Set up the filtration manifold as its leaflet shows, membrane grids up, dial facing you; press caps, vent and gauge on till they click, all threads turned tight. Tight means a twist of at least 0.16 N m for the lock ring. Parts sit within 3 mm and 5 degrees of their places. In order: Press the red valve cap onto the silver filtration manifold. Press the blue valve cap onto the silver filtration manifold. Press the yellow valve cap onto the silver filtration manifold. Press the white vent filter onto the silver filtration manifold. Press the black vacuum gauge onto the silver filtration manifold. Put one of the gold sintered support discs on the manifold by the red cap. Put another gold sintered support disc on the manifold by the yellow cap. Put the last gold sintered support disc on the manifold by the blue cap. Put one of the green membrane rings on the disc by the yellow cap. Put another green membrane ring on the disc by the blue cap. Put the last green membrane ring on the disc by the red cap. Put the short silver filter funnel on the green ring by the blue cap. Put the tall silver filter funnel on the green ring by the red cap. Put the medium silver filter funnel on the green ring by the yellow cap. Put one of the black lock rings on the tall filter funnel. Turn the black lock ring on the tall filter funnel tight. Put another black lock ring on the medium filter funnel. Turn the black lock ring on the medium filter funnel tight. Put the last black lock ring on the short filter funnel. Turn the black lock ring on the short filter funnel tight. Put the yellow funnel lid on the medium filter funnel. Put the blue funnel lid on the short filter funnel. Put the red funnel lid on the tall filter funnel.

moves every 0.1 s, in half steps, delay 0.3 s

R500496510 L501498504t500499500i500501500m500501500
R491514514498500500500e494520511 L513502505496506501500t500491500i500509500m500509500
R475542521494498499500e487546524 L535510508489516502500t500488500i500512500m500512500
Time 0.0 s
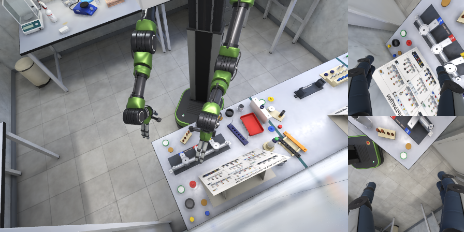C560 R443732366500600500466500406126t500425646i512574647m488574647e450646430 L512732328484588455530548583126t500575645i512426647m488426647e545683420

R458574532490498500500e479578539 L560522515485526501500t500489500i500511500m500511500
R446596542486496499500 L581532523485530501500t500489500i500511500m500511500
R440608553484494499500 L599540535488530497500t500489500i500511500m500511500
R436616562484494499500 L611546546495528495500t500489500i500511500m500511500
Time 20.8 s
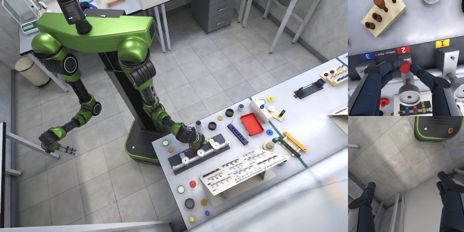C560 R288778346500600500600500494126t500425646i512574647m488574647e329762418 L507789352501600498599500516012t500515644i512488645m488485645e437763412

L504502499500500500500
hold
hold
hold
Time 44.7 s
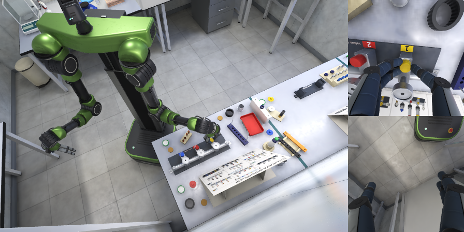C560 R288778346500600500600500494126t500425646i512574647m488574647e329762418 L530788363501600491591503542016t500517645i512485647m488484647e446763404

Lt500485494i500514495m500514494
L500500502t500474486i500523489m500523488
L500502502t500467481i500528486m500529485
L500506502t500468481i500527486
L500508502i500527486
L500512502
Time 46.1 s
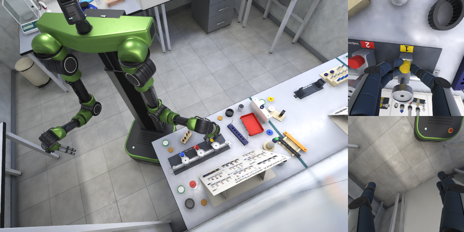C560 R288778346500600500600500494126t500425646i512574647m488574647e329762418 L530789363502600491591502542013t500515643i512486646m488485646e445763404

L498538502
L498538502
L504504499500500500500
hold
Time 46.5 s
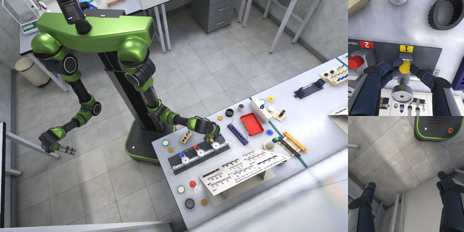C560 R288778346500600500600500494126t500425646i512574647m488574647e329762418 L531790363502599490591502542013t500515643i512485646m488485645e445763404

hold
hold
hold
hold
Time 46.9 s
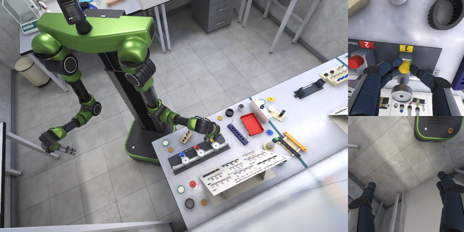C560 R288778346500600500600500494126t500425646i512574647m488574647e329762418 L531790363502599490591502542013t500514643i512485646m488484645e445763404

L504504499t500472485i500526488m500526489
Lt500487495i500512496m500512496
Lt500501500i500500501m500501500
Lt500502500i500498500m500499500
Lt500503500i500498500m500498500
Lt500503500i500497500m500497500
Lt500507501i500492500m500494500
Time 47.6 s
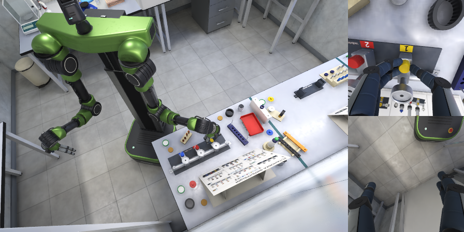C560 R288778346500600500600500494126t500425646i512574647m488574647e329762418 L531789363502599490591502542015t500515643i512484646m488483646e445763404

Li500492500m500493500
Lt500505501i500492500m500495500
R500498502t500504500i500496500m500496500 L500496502t500503502i500495501
R500488502t500512500i500488500m500488500 L500476502t500502501i500499500
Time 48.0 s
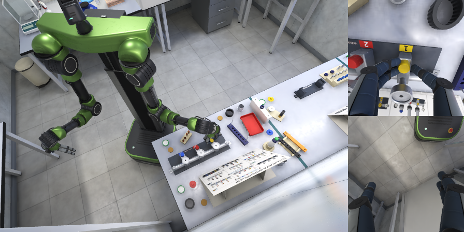C560 R288778346500600500600500494126t500425646i512574647m488574647e329762418 L531790363502599490591502542023t500520643i512480646m488479646e445763404

R500476502 L496454501t500502501i500501500
R500470502t500511499i500489499m500489499 L482428488498502498500i500502500
R500472502t500511499i500490499m500490499 L461410471499506494500
Rt500511500i500489500m500489500 L439408452500510490500
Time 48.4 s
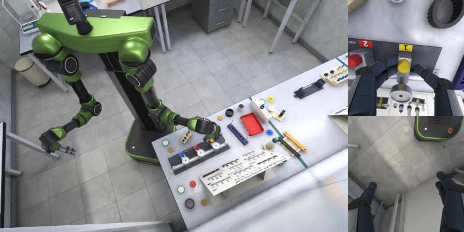C560 R288778346500600500600500494122t500430646i512569647m488569647e329762418 L531790362502599490591502542034t500525645i512473646m488475646e445763404

Rt500512500i500488500m500488500 L423418441499512485500
Rt500513500i500487500m500487500 L419434438499512485500
Rt500512500i500488500m500488500 L426448443497512485500
R500498502t500504500i500497500m500497500 L442462457497512487500
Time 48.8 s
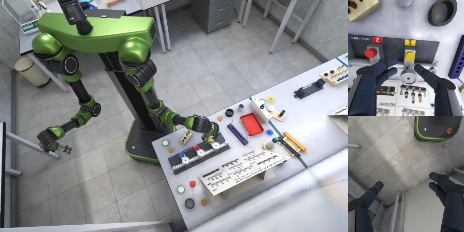C560 R288773346499600500600501494093t500444645i512555646m488555646e329762416 L527777359505599490592500540034t500526645i512475646m488475646e447763402

Rt500516498i500487499m500487499 L460474469496510489500
Rt500502500i500499500m500499500 L475486482
Rt500517498i500487499m500487499
Rt500497501i500501501m500501501
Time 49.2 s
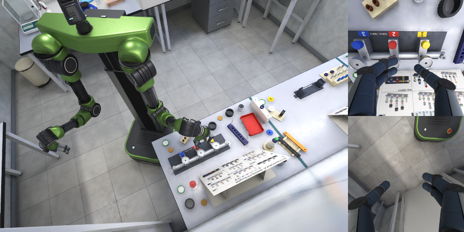C560 R288773346500600500600500494068t500457645i512542647m488542647e329762416 L516768349513599489594492534034t500526645i512475646m488475646e444763403

hold
hold
Ri500502500m500502500
hold
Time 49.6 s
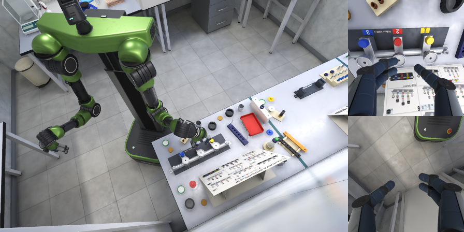C560 R288773346500600500600500494048t500469645i512534646m488534646e329762416 L513767347515598487594489531034t500526645i512475646m488475646e443763404

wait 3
L500500502
hold
hold
B498503503
B493512514
B485524528
L509502504500500500500 B477537542
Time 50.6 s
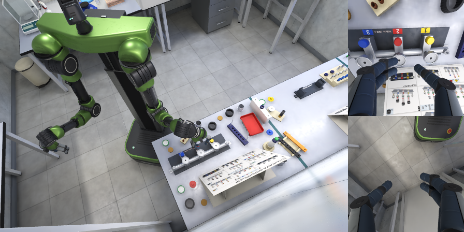C560 R288773346500600500600500494059t500461646i512538647m488538647e329762416 L513767347515598487594490531034t500526645i512475646m488475646e443763404

B471546552
B467551559
B466552560
B468549557
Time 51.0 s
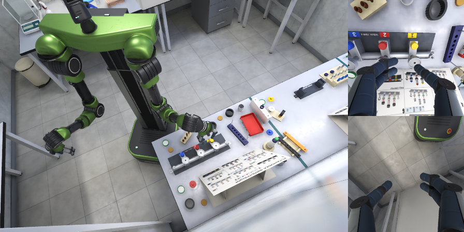C560 R303774342500600500600500501059t500461646i512538647m488538647e340762415 L527766359517598489592489538034t500526645i512475646m488475646e455763411

B472542550
B478533540
B486521526
B495510512
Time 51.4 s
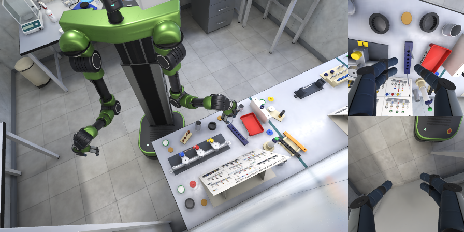C560 R345773339499600500599501517059t500461646i512538647m488538647e367762416 L564767393518598491584489553034t500526645i512475646m488475646e482763431

B498509511
B496521522
B491536537
B488549550
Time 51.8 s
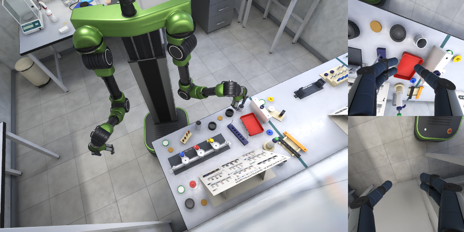C560 R365772340499600499597501525059t500461646i512538647m488538647e380762418 L578767412518598492580490559034t500526645i512475646m488475646e493763443

B485557558
B484560562
L496498501 B484558560
B486551554
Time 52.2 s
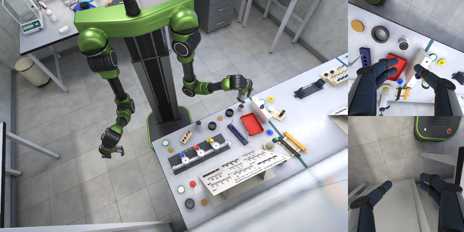C560 R386774337500600500594500534059t500461646i512538647m488538647e396762418 L592766428520598495574488566034t500526645i512475646m488475646e506763453

B489541544
B493528531
B497514516
B500509509
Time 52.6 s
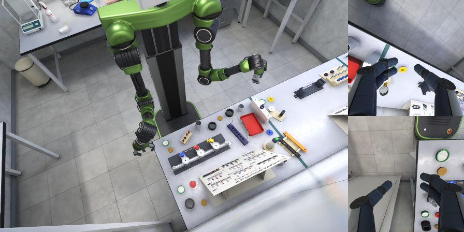C560 R432773342499600500587501550059t500461646i512538647m488538647e427762422 L619767467519598498561489578034t500526645i512475646m488475646e529763475

B502516516
B503532531
B503546545
B504556554
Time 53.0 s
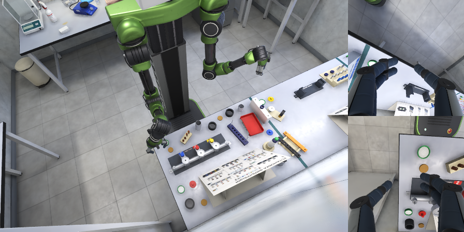C560 R447773345500600499583501555059t500461646i512538647m488538647e437762424 L625767481520598499557489582034t500526645i512475646m488475646e535763484

B504560558
B504560558
B503555554
B503546546
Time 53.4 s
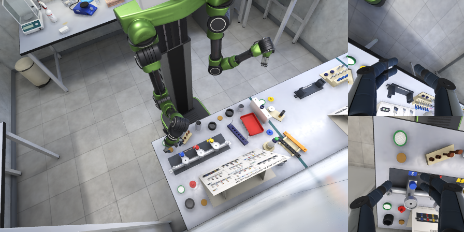C560 R478773348500600500577500564059t500461646i512538647m488538647e459762426 L640767504520598502547489588034t500526645i512475646m488475646e550763497

B502533535
B501519521
hold
hold
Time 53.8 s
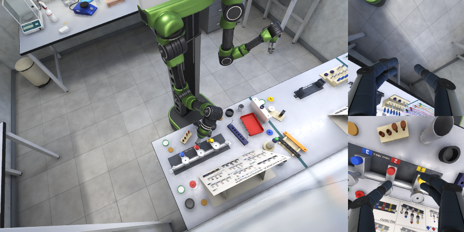C560 R520773360500600499566501575059t500461646i512538647m488538647e488762434 L656767539519598504533489594034t500526645i512475646m488475646e567763518

hold
hold
hold
hold
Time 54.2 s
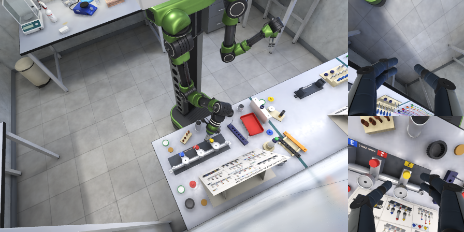C560 R528773363500600499563501578059t500461646i512538647m488538647e495762436 L657767547519598505529489595034t500526645i512475646m488475646e570763523

hold
hold
hold
hold
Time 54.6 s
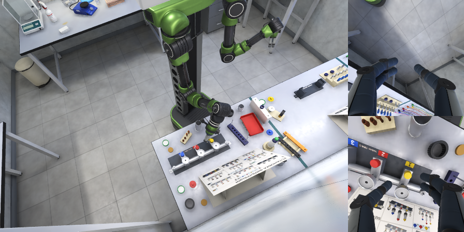C560 R528773363500600500563500578059t500461646i512538647m488538647e495762436 L657767546519598505529489595034t500526645i512475646m488475646e571763523

hold
hold
R520498504500496500500
R543498507500492500500
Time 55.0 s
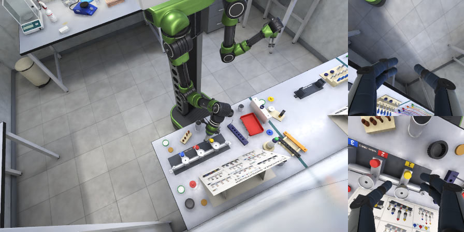C560 R528773363500600500563500578059t500461646i512538647m488538647e495762436 L657767546519598505529489595034t500526645i512475646m488475646e571763523

R579496511500484500500
R605496516500480500500
R626494521500476500500
R637494529500476500500
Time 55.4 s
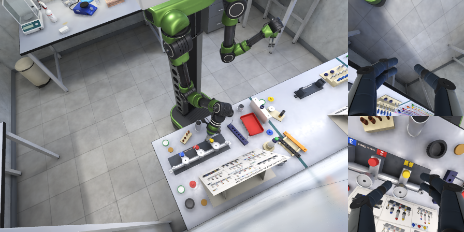C560 R530773363500600500562500579059t500461646i512538647m488538647e495761435 L657767546519598505529489595034t500526645i512475646m488475646e571763523

R644492535500474498500
R645492541500474498500
R644492545500474498500
R641492550500474498500
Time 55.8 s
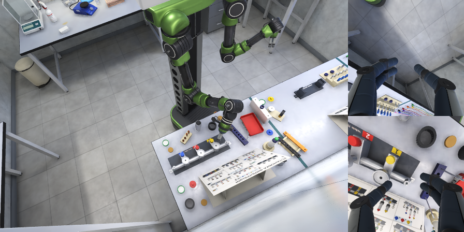C560 R548772366499600500552501585059t500461646i512538647m488538647e503760432 L657767546519598505529489595034t500526645i512475646m488475646e571763523

R640492554500474498500
R637492560500474498500
R635494566500474498500
R632494569500474498500
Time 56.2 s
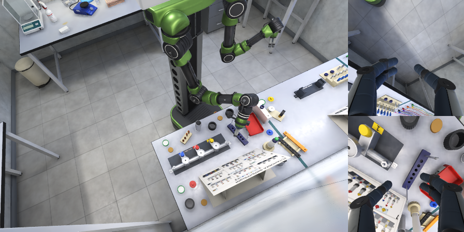C560 R571771372499600499540501591059t500461646i512538647m488538647e514757430 L657767546519598505529489595034t500526645i512475646m488475646e571763523

R629494575500474498500
R626492578500474498500
R623494584500474498500
R620496587500474498500
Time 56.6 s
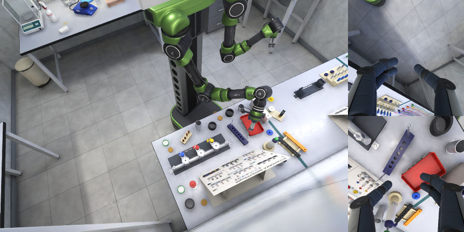C560 R592771381499600499527501596059t500461646i512538647m488538647e526752430 L657767546519598505529489595034t500526645i512475646m488475646e570763523

R617504593500474498500
R613512594500474498500
R603528594500476498500
R592542587500474498500
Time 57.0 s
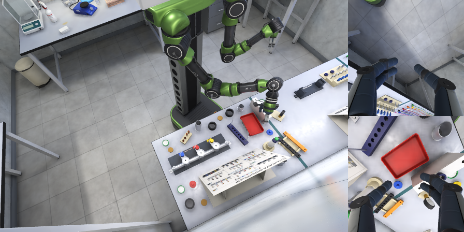C560 R612770394500600500514501599059t500461646i512538647m488538647e537746433 L658767546519598505529489595034t500526645i512475646m488475646e570763523

R571556570500474498500
R550564552500474498500
R528558533500478498500
R513548517502484498500
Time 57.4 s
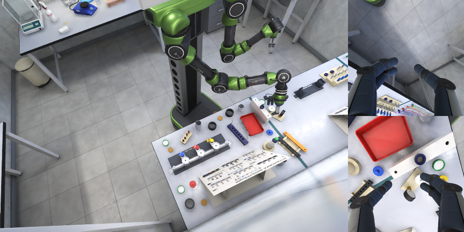C560 R629774408500600499500501600059t500461646i512538647m488538647e547740439 L658767546519598505529489595034t500526645i512475646m488475646e570763523

R502530509
hold
R498504500500498500500
hold
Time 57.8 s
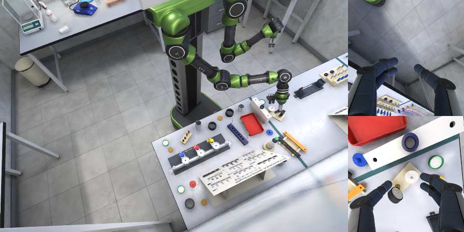C560 R636783415500600500487500599059t500461646i512538647m488538647e548739441 L657767546519598505529489595034t500526645i512475646m488475646e570763523

hold
R496498499
hold
hold
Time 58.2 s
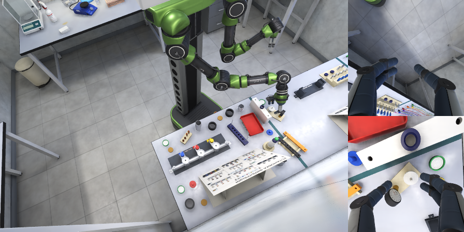C560 R636785415500600500485500599059t500461646i512538647m488538647e548739441 L657767546519598505529489595034t500526645i512475646m488475646e570763523

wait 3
R498498500
hold
hold
R501500513
R506504522
R507508524
R505514515
R501524506
R498534502
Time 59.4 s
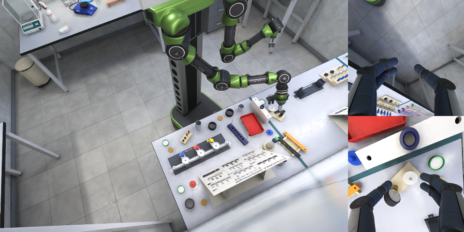C560 R637785416500600500485500599059t500461646i512538647m488538647e548739442 L657767546519598505529489595034t500526645i512475646m488475646e570763523

R498538502
R498536502
R498524502
hold
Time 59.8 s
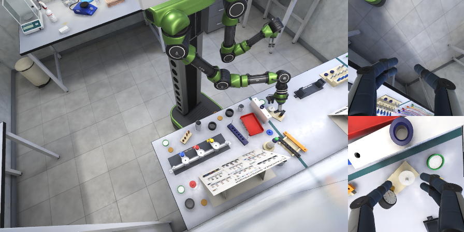C560 R638788418500600500485500599059t500461646i512538647m488538647e549738443 L658767546519598505529489595034t500526645i512475646m488475646e570763523

hold
hold
hold
Rt500504500i500496500m500496500
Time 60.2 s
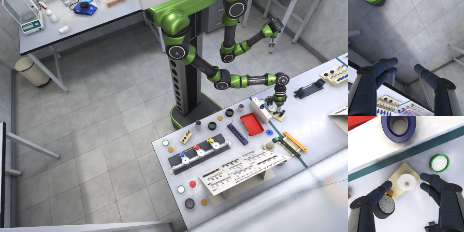C560 R638793418500600500485500599059t500461646i512538647m488538647e549738443 L657767546519598505529489595034t500526645i512475646m488475646e570763523

Rt500505500i500495500m500495500
Rt500505500i500495500m500495500
Rt500505500i500495500m500495500
Rt500505500i500495500m500495500
Rt500505500i500494500m500494500
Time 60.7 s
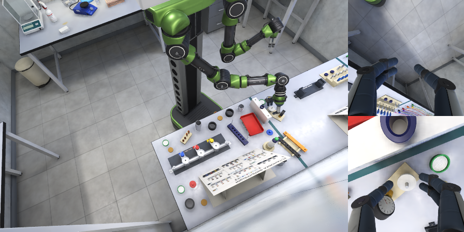C560 R638793418500600500485500599052t500465646i512534647m488534647e549738443 L657767546519598505529489595034t500526645i512475646m488475646e570763523

Rt500505500i500494500m500494500
Rt500506500i500494500m500494500
Rt500506500i500494500m500494500
Rt500506500i500494500m500494500
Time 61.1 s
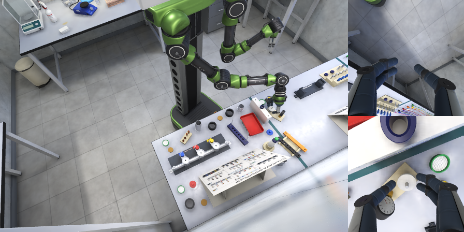C560 R638793418500600500485500599041t500470646i512529647m488529647e549738443 L657767546519598505529489595034t500526645i512475646m488475646e570763523

Rt500502499i500498499m500498499
Rt500505498i500496498m500496498
Rt500509497i500493498m500494498
Rt500510497i500493498m500493498
hold
Ri500493498
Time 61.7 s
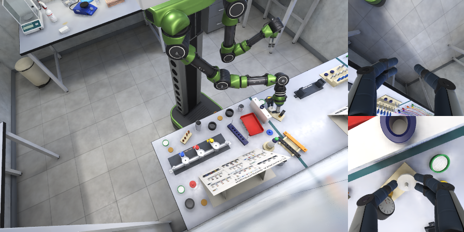C560 R637793418500600500485500599033t500474646i512525647m488524647e549738443 L657767546519598505529489595034t500526645i512475646m488475646e570763523

hold
Ri500492498
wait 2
R496478499
R496454499
R489420494500502498500
R480396488
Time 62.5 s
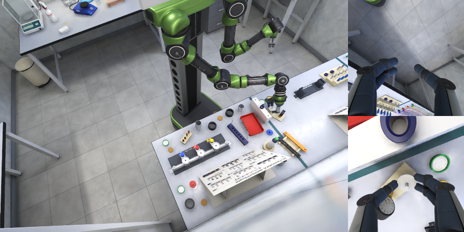C560 R638793418500600500485500599032t500475645i512525647m488524647e549738443 L657767546519598505529489595034t500526645i512475646m488475646e570763523

R462384476500506500500
R443386461500506500500
R421400446500508502500
R404416434500508502500
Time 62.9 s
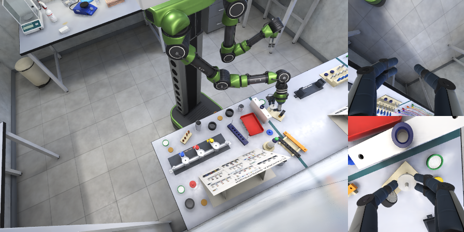C560 R637784417500600500486500599032t500475645i512525647m488524647e548739442 L658767546519598505529489595034t500526645i512475646m488475646e570763523

R391436428500508502500
R384452422500508502500
R380470419500508502500
R379480417500508502500
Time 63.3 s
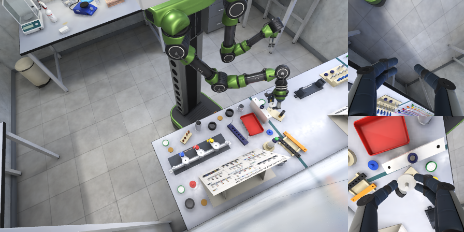C560 R627768410500600500490500599032t500475645i512525647m488524647e544742440 L657767546519598505529489595034t500526645i512475646m488475646e570763523

R377492416502508502500
R377498414502508500500
R377504414500510500500
R377508414500510502500
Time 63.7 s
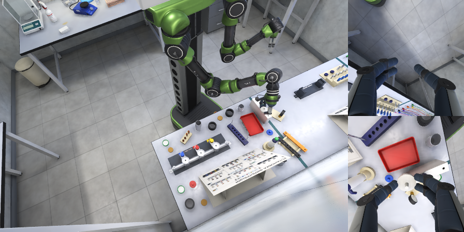C560 R609762398500600500494500600032t500475645i512525647m488524647e535748435 L657767546519598505529489595034t500526645i512475646m488475646e570763523

R379514417500508502500
R379516417500508502500
R379520417500508502500
R379522417500508500500
